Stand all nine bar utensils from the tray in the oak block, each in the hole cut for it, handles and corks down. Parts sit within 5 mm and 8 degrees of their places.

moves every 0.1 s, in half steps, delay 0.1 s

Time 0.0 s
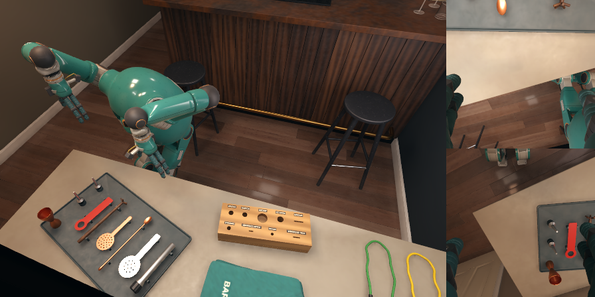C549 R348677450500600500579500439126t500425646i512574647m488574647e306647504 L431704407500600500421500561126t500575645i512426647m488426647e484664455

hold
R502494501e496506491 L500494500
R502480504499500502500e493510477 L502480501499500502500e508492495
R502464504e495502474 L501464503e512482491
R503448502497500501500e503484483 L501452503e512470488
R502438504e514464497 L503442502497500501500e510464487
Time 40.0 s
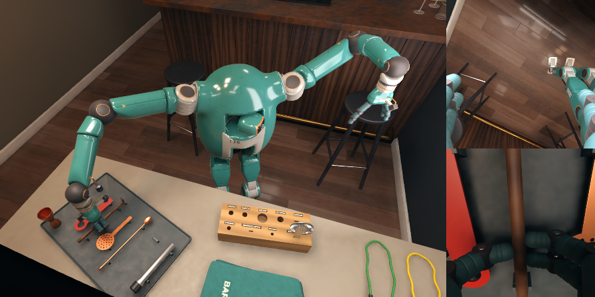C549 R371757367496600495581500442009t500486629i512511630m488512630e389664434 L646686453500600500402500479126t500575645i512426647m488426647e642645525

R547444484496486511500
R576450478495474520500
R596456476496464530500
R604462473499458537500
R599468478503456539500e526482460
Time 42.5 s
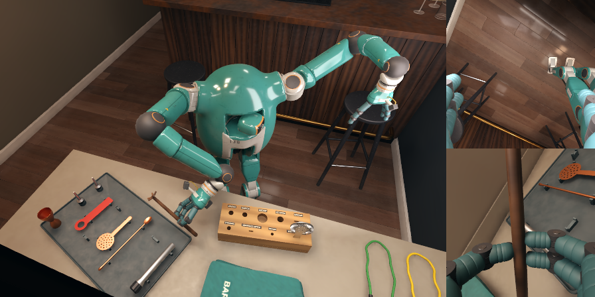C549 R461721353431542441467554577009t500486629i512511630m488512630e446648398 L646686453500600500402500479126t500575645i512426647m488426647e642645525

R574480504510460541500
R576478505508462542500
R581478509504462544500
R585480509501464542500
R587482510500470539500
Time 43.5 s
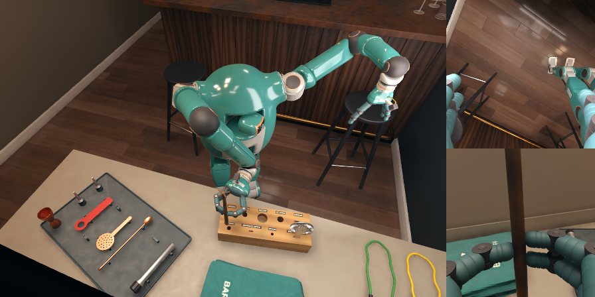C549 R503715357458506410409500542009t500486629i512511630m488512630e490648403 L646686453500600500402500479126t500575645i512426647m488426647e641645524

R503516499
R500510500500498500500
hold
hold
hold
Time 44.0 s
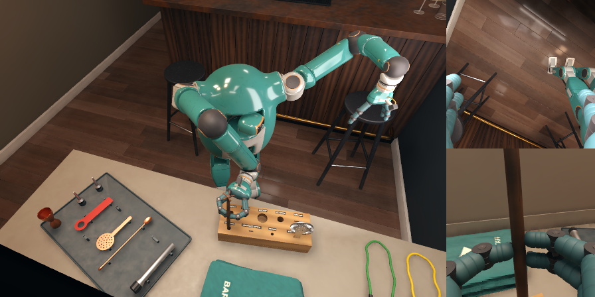C549 R504718357459505409409500541008t500485629i512511630m488511630e492649404 L646686453500600500402500479126t500575645i512426647m488426647e642645525

R501512503
R502522504
R502522501
R500516500
R500514500
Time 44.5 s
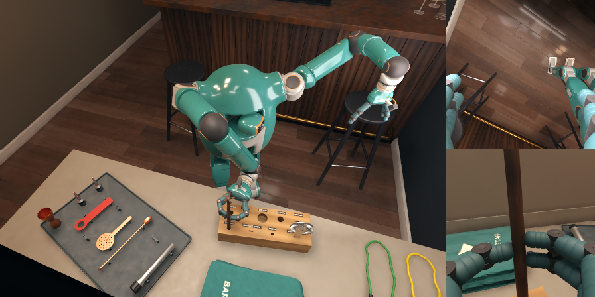C549 R504722357459505409409500541008t500485629i512511630m488511630e493653403 L646686453500600500402500479126t500575645i512426647m488426647e642645525

R500514500
hold
hold
hold
R499518502
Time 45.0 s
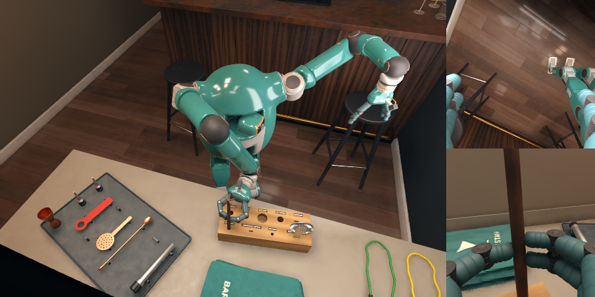C549 R504724357459505409409500541008t500485629i512511630m488511630e493655403 L646686453500600500402500479126t500575645i512426647m488426647e641645525

R499536502
R500548500
R501548498
R500542500
R499532502
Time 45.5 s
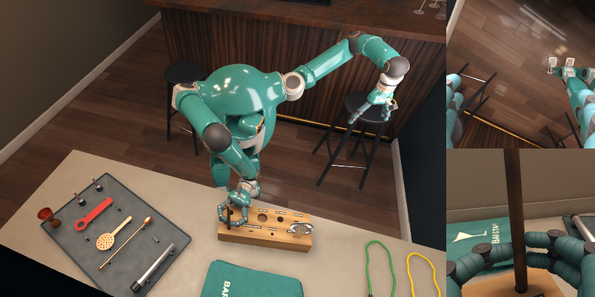C549 R504734357459505409409500541009t500485629i512511630m488511630e495663401 L646686453500600500402500479126t500575645i512426647m488426647e642645525

R500518500
R500506500
hold
hold
Rt500503498i500497498m500498499
Rt500500499i500499500m500499500
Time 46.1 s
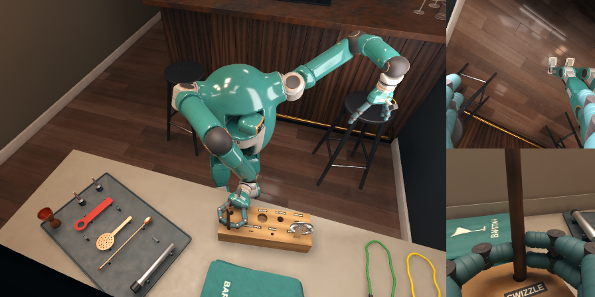C549 R504737357459505409409500541009t500485629i512511630m488511630e496667401 L646686453500600500402500479126t500575645i512426647m488426647e641645525

Rt500498500i500502500m500502500
Rt500497500i500503500m500503500
Rt500497500i500504500m500504500
Rt500496500i500506500m500505500
Rt500498500
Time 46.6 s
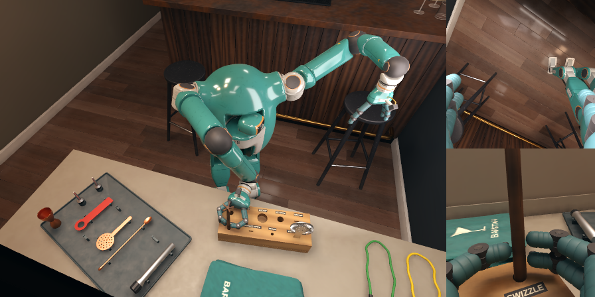C549 R504737357459505409409500541017t500481630i512515630m488515630e496667401 L646686453500600500402500479126t500575645i512426647m488426647e642645525

Rm500503500
hold
hold
hold
hold
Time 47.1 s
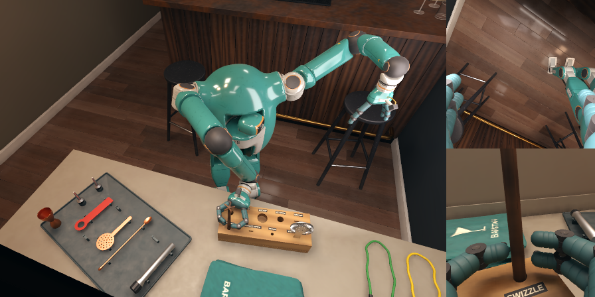C549 R504737357459505409409500541021t500480629i512518631m488518630e496667401 L646686453500600500402500479126t500575645i512426647m488426647e642645525

R508492518t500501500
R515482537501502498500
R509474552503504488500i500499500e518462517
R495472555505508475500e516440524
R470474550510516464500e492432514
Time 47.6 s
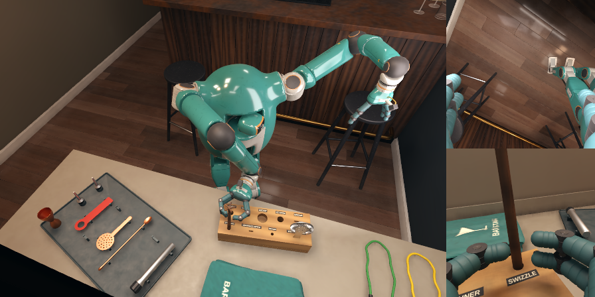C549 R505732367457511410410508544020t500481629i512518630m488518630e499659404 L646686453500600500402500479126t500575645i512426647m488426647e642645525

R449480539510522455500e453440493
R439486524508526451500
R438486514506530450500
R442490507504532451500
R445492502503534453500
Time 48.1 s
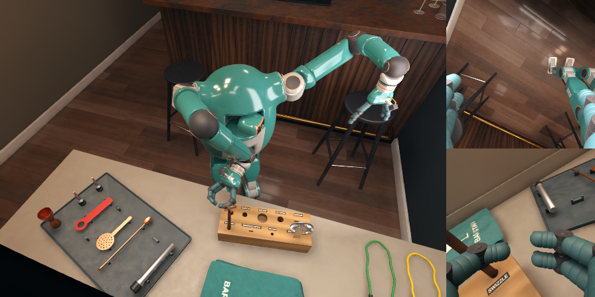C549 R491729374449536422431536562020t500481629i512517630m488518630e485648401 L646686453500600500402500479126t500575645i512426647m488426647e641645525

R449494500500536453500
R450494498497538454500
R453496497496538456500
R454496496495540457500e413486509
R456496495494540459500e414492512
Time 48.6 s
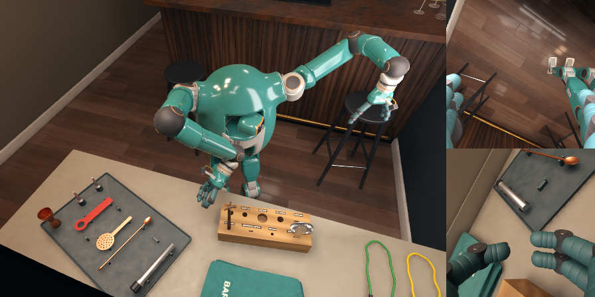C549 R478728374445558440477559578020t500481629i512517630m488518630e459642399 L646686453500600500402500479126t500575645i512426647m488426647e641645525

R457494493492540458500e407504512
R455498494493542461500
R455498494492544463500
R457496493490544462500
R459496494490544462500
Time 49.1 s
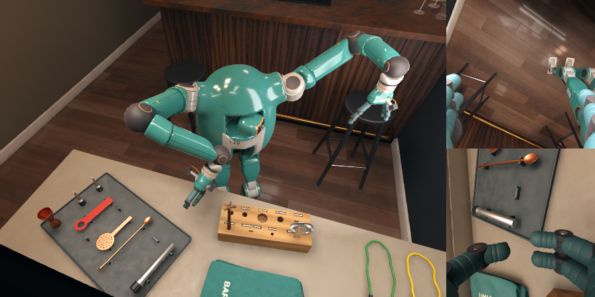C549 R465728373451576457535562570020t500481629i512517630m488518630e431643405 L646686453500600500402500479126t500575645i512426647m488426647e641645525

R458498492491546464500
R458498492492546467500
R457498491492546467500e438506538
R457500491492548467500e439506540
R456500492492548467500e443512541
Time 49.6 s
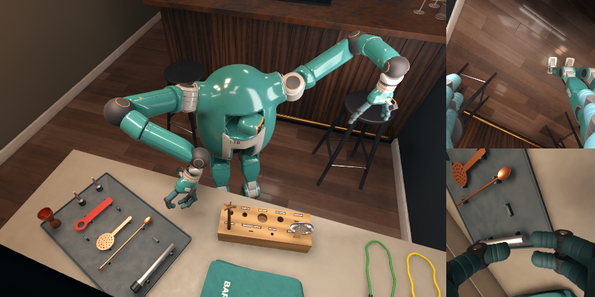C549 R455727371460586469575550543020t500481629i512517630m488518630e416645412 L646686453500600500402500479126t500575645i512426647m488426647e641645525

R456502492493548468500e445514542
R454500491495550469500e449512542
R451502492497550470500e454512542
R450504494498550471500
R449502493497552473500
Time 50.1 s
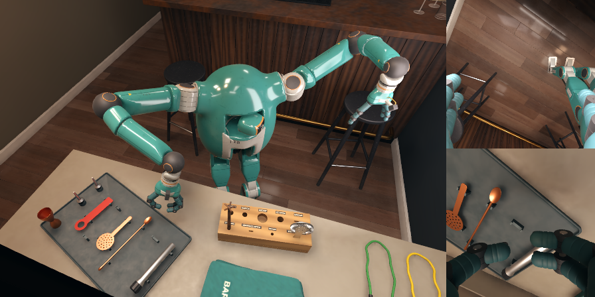C549 R441728369476595481597523495020t500481629i512517630m488518630e400649425 L646686453500600500402500479126t500575645i512426647m488426647e641645525

R446506493499552474500
R446508493501550475500
R446508496502544480500
R450510498503538483500
R455510501503534488500
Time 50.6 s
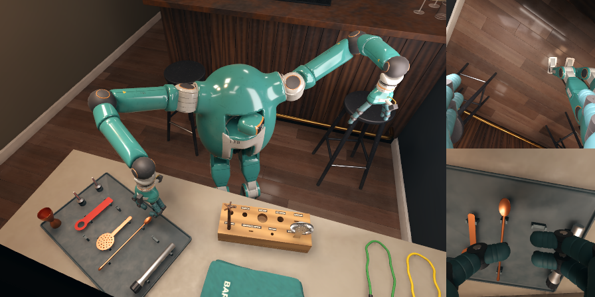C549 R427730368490599489589504454020t500481629i512517630m488518630e392653434 L646686453500600500402500479126t500575645i512426647m488426647e641645525

R461510503502528489500
R470510503501518494500
R477508503502510497500
R486504501
R493502500
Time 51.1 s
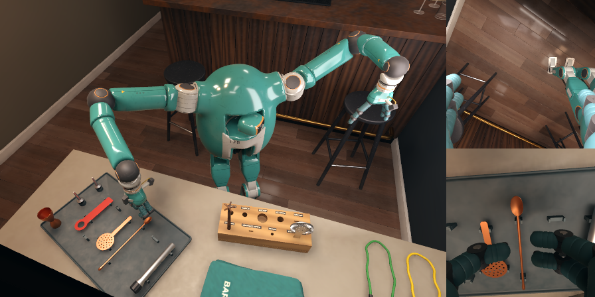C549 R420732369494600492580500440020t500481629i512517630m488518630e390654438 L646686453500600500402500479126t500575645i512426647m488426647e641645525

R499502502500500500500
hold
R500500500
hold
R499502497
R493508489
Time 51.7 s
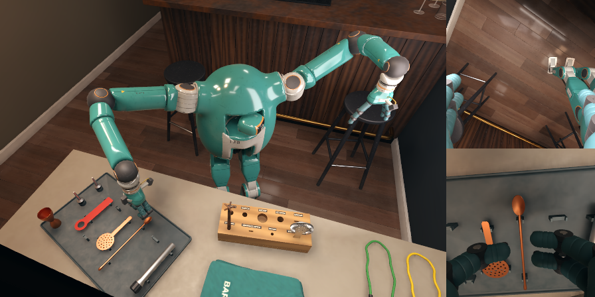C549 R419733369494600492580500440020t500481629i512517630m488518630e390655438 L646686453500600500402500479126t500575645i512426647m488426647e641645525

R484518479
R477528468
R472536458500498500500
R465542449
R462548447e524512456
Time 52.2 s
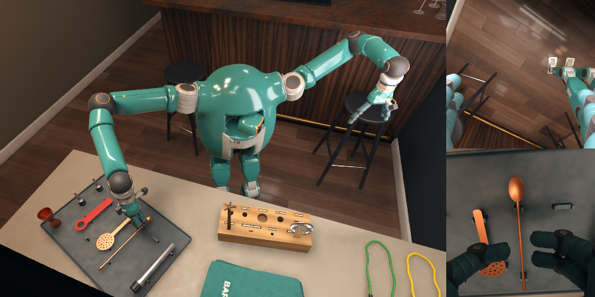C549 R412741360494600493581500441020t500481629i512517630m488518630e393656431 L646686453500600500402500479126t500575645i512426647m488426647e641645525

R462550447498498499500e528512454
R465550449e527520455
R470550457e522530459
R477548465
R482542475
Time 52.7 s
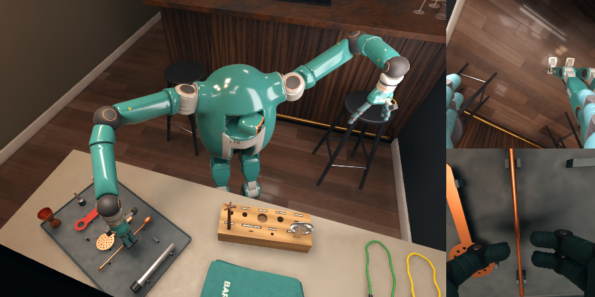C549 R404753348495600492581500442020t500481629i512517630m488518630e399661421 L646686453500600500402500479126t500575645i512426647m488426647e641645525

R489534484
R494526494
R497520498
hold
R500504500
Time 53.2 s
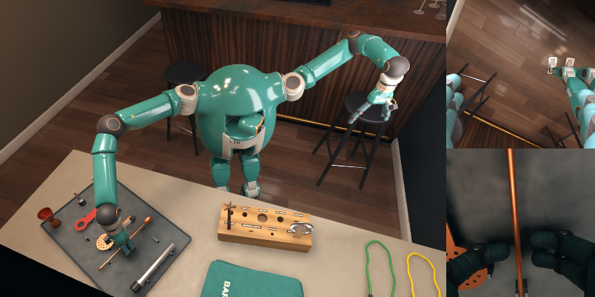C549 R402760346495600492581500442020t500481629i512517630m488518630e401666416 L646686453500600500402500479126t500575645i512426647m488426647e641645525

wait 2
Rt500505500i500495500m500495500
hold
Ri500495500
Rt500503500i500495500m500495500
Rt500503500i500495500m500495500
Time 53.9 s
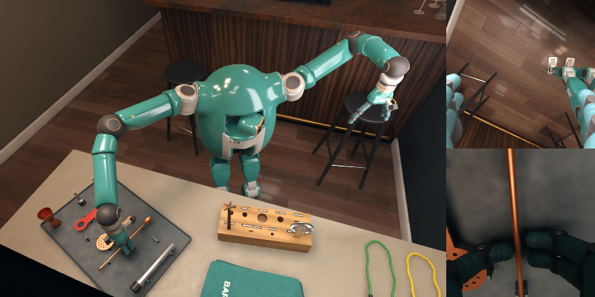C549 R402761346495600492581500442010t500486630i512512631m488513630e401667416 L646686453500600500402500479126t500575645i512426647m488426647e641645525

Rt500503500i500495500
Rt500504500i500495500m500495500
Rt500499500i500498500m500495500
Ri500500499m500495500
Rt500502498i500498498m500500499
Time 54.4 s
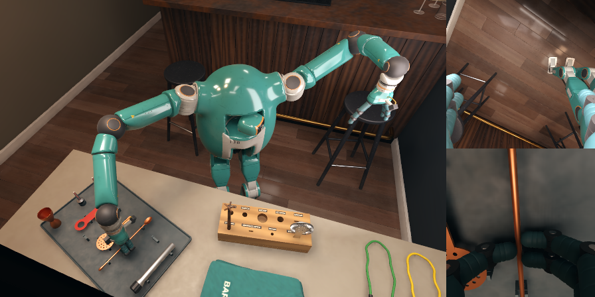C549 R402760345495600492581500442004t500487630i512508631m488507631e401667416 L646686453500600500402500479126t500575645i512426647m488426647e641645525

Rt500507496i500496497m500499498
Rt500509495i500494497m500497497
Rm500495497
Ri500493497
hold
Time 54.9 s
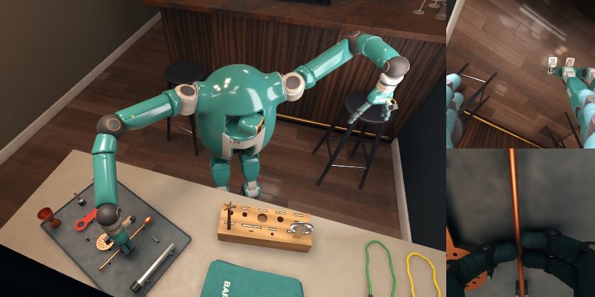C549 R402761346495600492581500442001t500489629i512507630m488507630e401667416 L646686453500600500402500479126t500575645i512426647m488426647e641645525

hold
R500478500
R503454502500498500500
R512438514499492502500
R526434531501484503500
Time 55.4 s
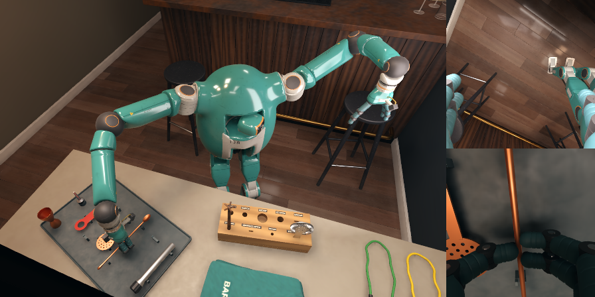C549 R403753347494599491583500444001t500489629i512507630m488507630e400663419 L646686453500600500402500479126t500575645i512426647m488426647e641645525

R542440551502470504500
R557450561503456507500
R565462562504448509500
R569468560504444509500
R571472554505444508500e494484518
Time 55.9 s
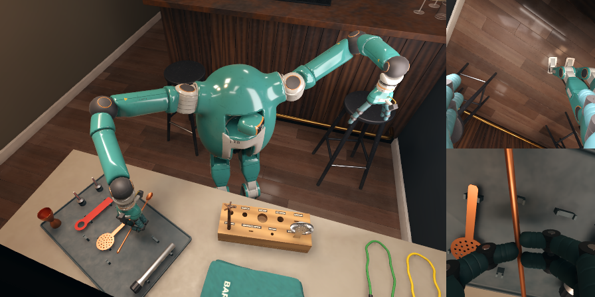C549 R418740361491599491598507481001t500489629i512507630m488507630e393656430 L646686453500600500402500479126t500575645i512426647m488426647e641645525

R569476548507444509500e501484510
R568478543506442510500e504486500
R567480540503442511500e508488495
R567480535503444511500
R567482533503444511500
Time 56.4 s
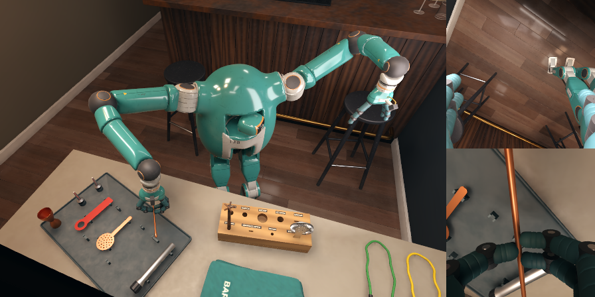C549 R436734373487599488593516533001t500489629i512507630m488507630e395652431 L646686453500600500402500479126t500575645i512426647m488426647e641645525

R567482528502444513500
R568484526501444514500
R566484523500446516500
R568484519500446516500e539476465
R567484516499446518500t500506497i500493495
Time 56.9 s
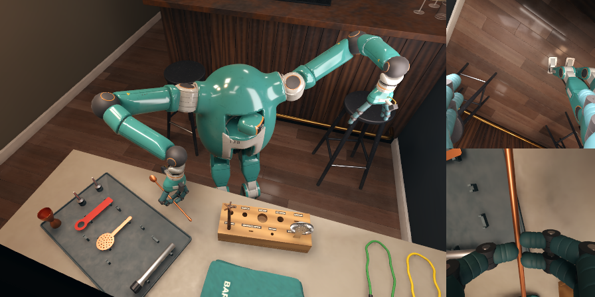C549 R455729379482596481561527574001t500489629i512507630m488507630e403648423 L646686453500600500402500479126t500575645i512426647m488426647e641645525

R566484514499446518500
R567486512498446520500
R567484509495446520500
R568484508493448524500e569472462
R566484507492450525500e580472464
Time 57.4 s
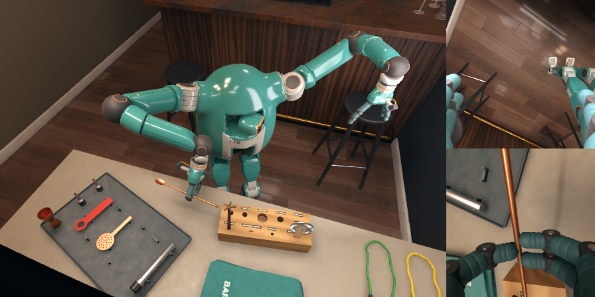C549 R473725382476591466512537592000t500489629i512506629m488507630e419642412 L646686453500600500402500479126t500575645i512426647m488426647e642645525

R566484502492450525500e584476468
R567484500489450526500
R567484498488452528500
R568484496486454531500
R569484490483454532500
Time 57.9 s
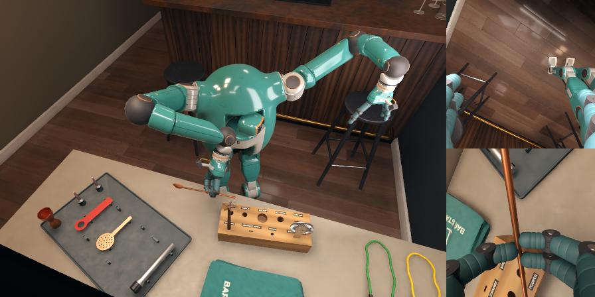C549 R489721381474581448465542584000t500489629i512506629m488507630e437637406 L646686453500600500402500479126t500575645i512426647m488426647e641645525

R570484488483456532500
R569484485481458533500e598486500
R570484484478460533500
R573484478477462535500
R574484474474464536500
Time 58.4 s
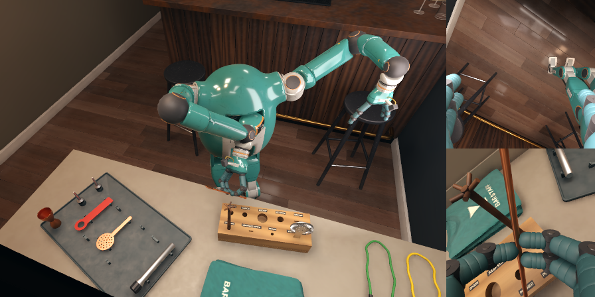C549 R510715376477559423421535551000t500489629i512506629m488507630e468634404 L646686453500600500402500479126t500575645i512426647m488426647e641645525

R575484468471464536500
R578484463469466537500e593506523
R579484456465470535500
R581484450464474532500
R577488445469478528500
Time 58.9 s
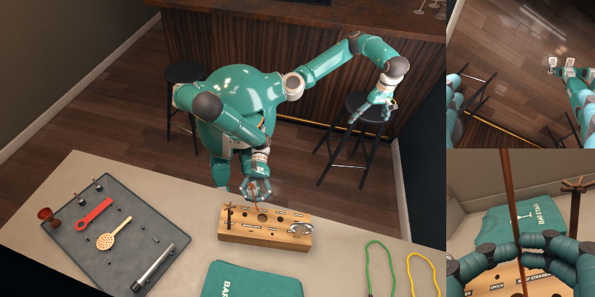C549 R532710365487527405403514517000t500489629i512506629m488507630e492637410 L646686453500600500402500479126t500575645i512426647m488426647e641645525

R569490443472482523500
R554500448478488517500i500494497m500495497
R539510458483492513500
R523520474490494506500
R509524489
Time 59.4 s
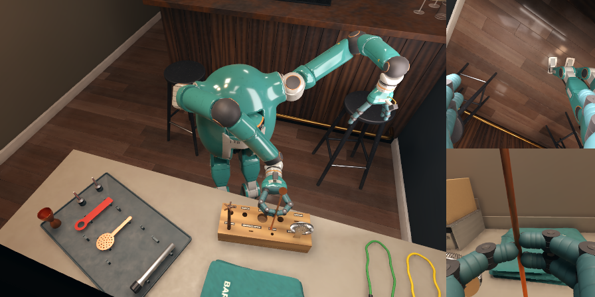C549 R545710353494507400400501506000t500489629i512506629m488507630e502645412 L646686453500600500402500479126t500575645i512426647m488426647e641645525

R501518498500500500500
R500510500500500500500
hold
hold
R498500499
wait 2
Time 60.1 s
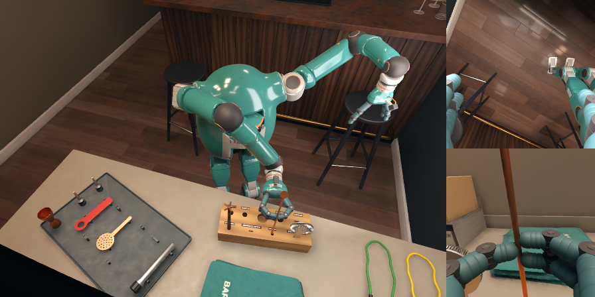C549 R545713352495507400400501505000t500489629i512506629m488507630e504649411 L646686453500600500402500479126t500575645i512426647m488426647e641645525

hold
R500508500505500496500
R501516498510500492500
R501518498509500493500
R500514500
R500514500
